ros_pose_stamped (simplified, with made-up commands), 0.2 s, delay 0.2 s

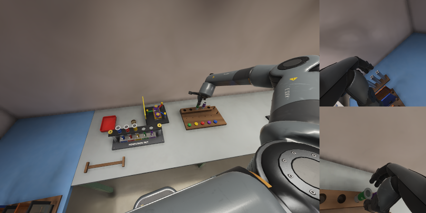R 597 -490 130, -2 -7 -100, 78 -62 3, 43, tips 17 17 123, 26 76 124, 6 77 124, -13 40 67. L 347 602 356, 0 1 -100, -23 -97 -1, 96, tips 17 13 122, 29 -106 123, 6 -107 125, -18 -107 121. Base. Head -17 48. Camera 126 -24 721, 64 -20 -74, -30 -95 0
right_pose: {position: {x: 0.5974, y: -0.4900, z: 0.1304}, orientation: {x: 0.901, y: 0.433, z: -0.023, w: 0.028}}
right_gripper: {position: 0.0432}
right_thumb: {thumb_x: 0.0167, thumb_y: 0.0168, thumb_z: 0.1230}
right_index: {index_x: 0.0262, index_y: 0.0762, index_z: 0.1243}
right_middle: {middle_x: 0.0056, middle_y: 0.0769, middle_z: 0.1244}
right_ring: {ring_x: -0.0131, ring_y: 0.0403, ring_z: 0.0666}
left_pose: {position: {x: 0.3465, y: 0.6022, z: 0.3562}, orientation: {x: -0.993, y: 0.117, z: 0.001, w: 0.003}}
left_gripper: {position: 0.0960}
left_thumb: {thumb_x: 0.0169, thumb_y: 0.0127, thumb_z: 0.1220}
left_index: {index_x: 0.0291, index_y: -0.1060, index_z: 0.1235}
left_middle: {middle_x: 0.0056, middle_y: -0.1069, middle_z: 0.1246}
left_ring: {ring_x: -0.0180, ring_y: -0.1070, ring_z: 0.1210}
base: {forward: 0.0000, left: 0.0000, turn_left: 0.000}
head: {pan: -0.302, tilt: 0.834}

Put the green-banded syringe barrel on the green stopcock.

right_pose: {position: {x: 0.5978, y: -0.4896, z: 0.1189}, orientation: {x: 0.901, y: 0.433, z: -0.022, w: 0.028}}
right_thumb: {thumb_x: 0.0168, thumb_y: 0.0161, thumb_z: 0.1231}
right_index: {index_x: 0.0258, index_y: 0.0762, index_z: 0.1244}
right_middle: {middle_x: 0.0056, middle_y: 0.0768, middle_z: 0.1244}
right_ring: {ring_x: -0.0132, ring_y: 0.0403, ring_z: 0.0667}
left_pose: {position: {x: 0.3463, y: 0.6025, z: 0.3561}, orientation: {x: -0.993, y: 0.117, z: 0.001, w: 0.003}}
